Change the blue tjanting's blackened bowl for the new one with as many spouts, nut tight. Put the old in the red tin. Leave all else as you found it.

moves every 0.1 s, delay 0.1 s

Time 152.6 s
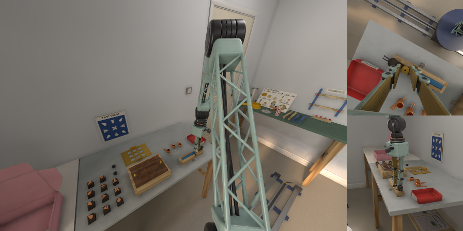C529 R555684432500600500435500424033e551495377

R500500500500541500500
R500500500500541500500
R500500500500541500500
R500500500500542501500
R500500500500542501500
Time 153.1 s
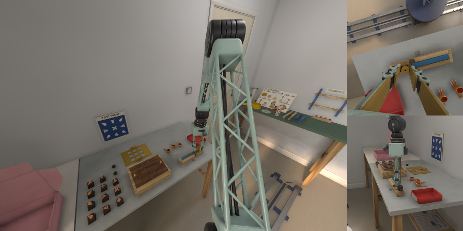C529 R555684432500600500400500490033e550495377

R500500500500541500500
R500500500500541500500
R500500500500542500500
R500500500500542500500
R499500500500541500500
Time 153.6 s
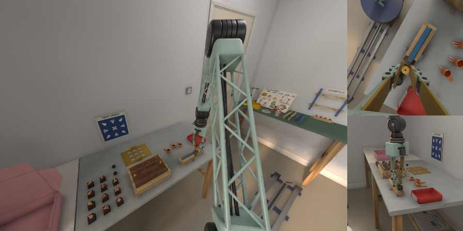C529 R555684432500600500422500562033e551495377

R500500500500541500500
R500500500500542500500
R500500500500542500500
R500500500500541500500
R500500500500541500500
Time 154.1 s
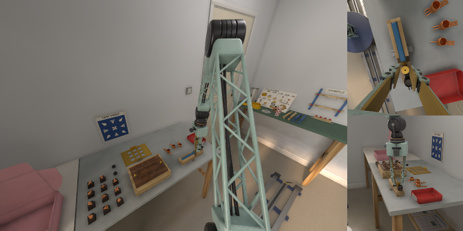C529 R555684431500600500487500599033e551495377

R500500500500542500500
R500500500500542500500
R500500500500541500500
R500500500500541500500
R500500500500541500500
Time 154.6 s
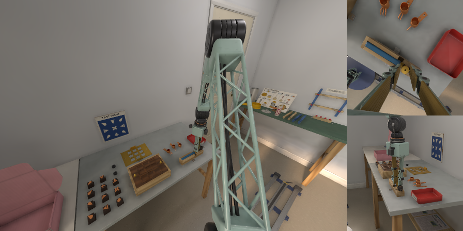C529 R555684431500600500559500581033e551495377

R500500500500541500489
R500500500500531500500
R500500500500515500500
hold
hold
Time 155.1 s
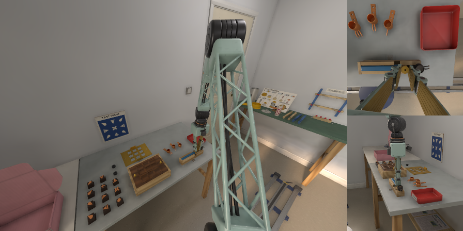C529 R555684431500600500591500541024e551495377

hold
R500500500500500500497
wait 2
R500500500500483500500
R500500500500466500500
R500500500500458500500
R500500500500458500500
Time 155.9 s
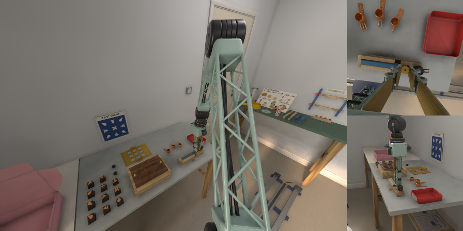C529 R555684431500600500579500562023e551495377

R500500500500458500500
R500500500500458500500
R500500500500458500500
R500500500500458500500
R500500500500459500500
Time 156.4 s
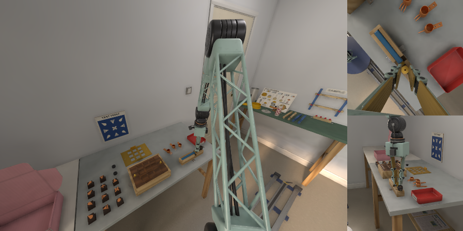C529 R555684432500600500514500599023e551495377

R500500500500459500500
R500500500500458500500
R500500500500458500500
R500500500500459500500
R500500500500459500500
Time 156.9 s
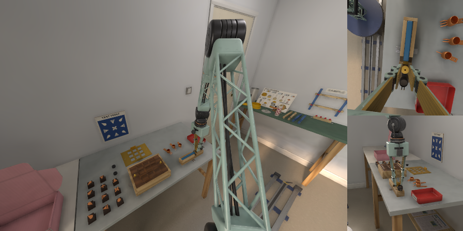C529 R555684432500600500441500581023e551495377

R500500500500458500500
R500500500500458500500
R500500500500458499500
R500500500500459499500
R500500500500459500500
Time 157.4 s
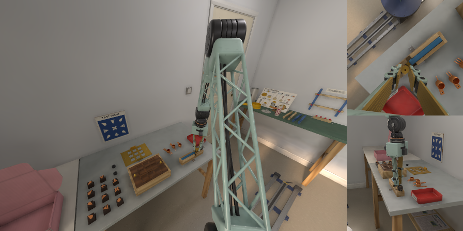C529 R555684432500600501402500518023e551495377

R501500500500458500500
R500500500500458500500
R500500500500458500500
R500500500500459500500
R500500500500459499500
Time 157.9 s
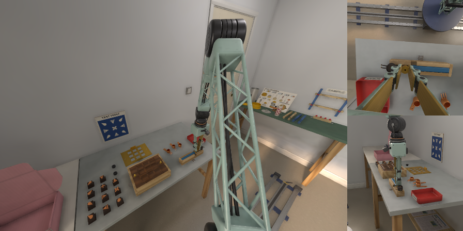C529 R555684432500600501417500445023e551495377

R500501500500458499500
R500501500500458500500
R500501500500459500500
R500501500500459500500
R500501500500458499500
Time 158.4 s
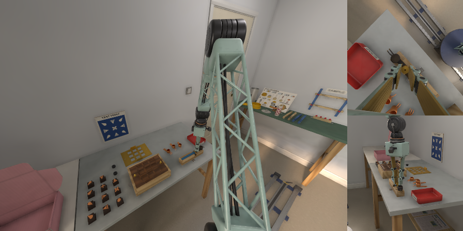C529 R555684432500600501478501402023e551495377

R500501500500458500500
R500501500500458500500
R501501500500459500500
R500501500500459499500
R500501500500459499500
